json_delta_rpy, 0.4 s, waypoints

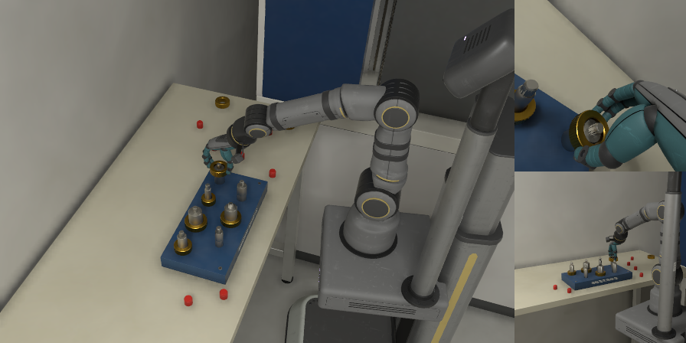R 458 -67 87, 0 0 -100, 91 -41 0, 41, tips 13 11 104, 21 65 105, 6 65 105. Base. Camera 254 1010 1118, 7 -72 -69, -99 -12 2

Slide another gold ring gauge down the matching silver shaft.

{"arm": {"position": {"x": -0.1, "y": 0.2, "z": -33.6}, "rotation": {"roll": 0.0, "pitch": 0.1, "yaw": 0.0}, "grip": 0.33, "thumb": {"thumb_x": 1.1, "thumb_y": 16.1, "thumb_z": -2.2}, "index": {"index_x": -1.0, "index_y": -7.9, "index_z": -1.1}, "middle": {"middle_x": -0.2, "middle_y": -8.1, "middle_z": -1.9}}}
